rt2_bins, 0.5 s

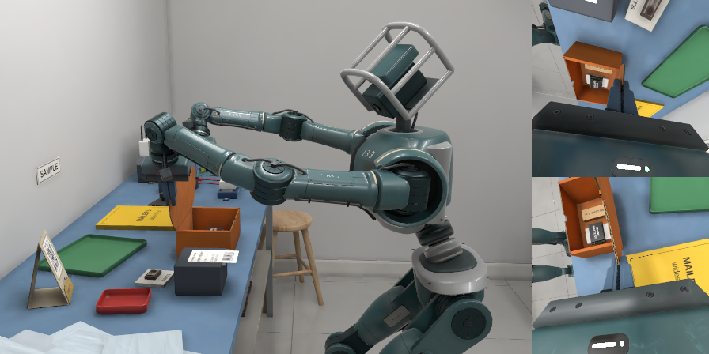R 618 -210 170, 1 56 -83, 100 0 1, 2. L 618 112 182, 0 -34 -94, 100 1 0, 2. Base. Camera 277 1512 590, 7 -97 -24, -100 -7 -1

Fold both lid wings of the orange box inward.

0 120 128 128 128 128 99 248 122 127 128 128 128 155 248 128 128 128
